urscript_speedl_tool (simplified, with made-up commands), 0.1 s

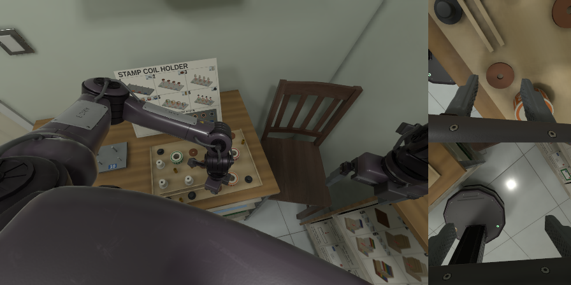R 343 434 133, 0 100 0, 93 0 -38, 110. L 10 680 231, 0 100 0, 38 0 92, 51. Base. Head 22 58. Camera 727, 0 85 53, 100 0 0

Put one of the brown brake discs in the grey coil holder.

right: speedl(in_tool([0.000, 0.000, 0.000, 0.00, 0.00, 0.00]), a=5)
right: rq_move(0)
left: speedl(in_tool([-0.005, 0.000, 0.066, 0.00, 0.00, 0.00]), a=5)
left: rq_move(136)
set_base([0.000, 0.000, 0.00])
set_head([0.00, 0.00])
